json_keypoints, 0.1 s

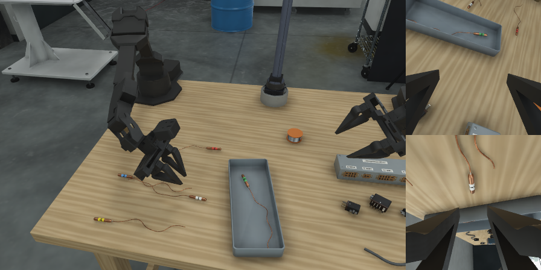R 534 -156 72, -2 70 -72, -100 -3 0, 27. L 407 211 166, 15 -71 -68, -88 -41 24, 66. Camera 1011 88 629, -73 -28 -62, -32 95 -4
{"right": {"points": [537.0, -239.8, 158.0, 557.9, -155.8, 71.7, 511.0, -157.0, 71.9]}, "left": {"points": [389.2, 297.0, 248.2, 369.1, 193.5, 176.6, 444.6, 228.9, 155.7]}}

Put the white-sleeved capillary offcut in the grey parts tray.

{"right": {"points": [538.5, -240.2, 151.1, 558.2, -156.0, 64.7, 511.4, -157.5, 65.2]}, "left": {"points": [389.3, 297.0, 248.3, 369.0, 193.5, 176.7, 444.6, 228.9, 155.8]}}
